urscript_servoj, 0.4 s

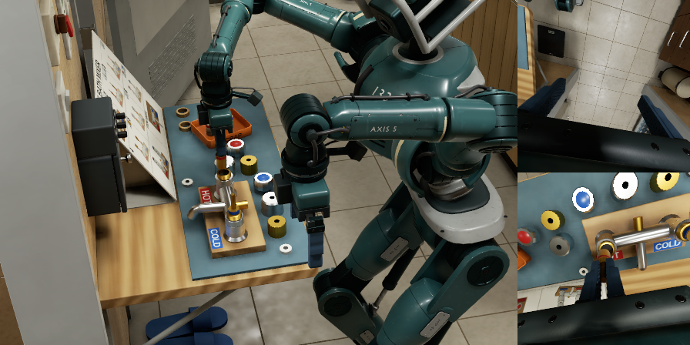R joints 109 39 -106 109 103 -82 68, 426 -141 156, 1 0 -100, 1 100 0, 9. L joints -2 135 7 82 134 -99 -1, 372 467 395, 0 0 -100, 0 100 0, 110. Torso joints 348. Base. Camera 601 1456 1263, -13 -80 -59, -98 19 -4
servoj([1.9070, 0.6760, -1.8477, 1.9014, 1.7936, -1.4292, 1.1807]) # right
rq_move(234) # right
servoj([-0.0354, 2.3528, 0.1264, 1.4230, 2.3423, -1.7288, -0.0169]) # left
rq_move(0) # left
set_torso([0.348])
set_base([0.000, 0.000, 0.0000])

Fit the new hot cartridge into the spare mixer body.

servoj([1.9006, 0.6627, -1.8480, 1.9056, 1.7897, -1.4179, 1.1975]) # right
rq_move(255) # right
servoj([-0.0340, 2.3515, 0.1254, 1.4260, 2.3416, -1.7270, -0.0155]) # left
set_base([0.000, 0.000, -0.0001])
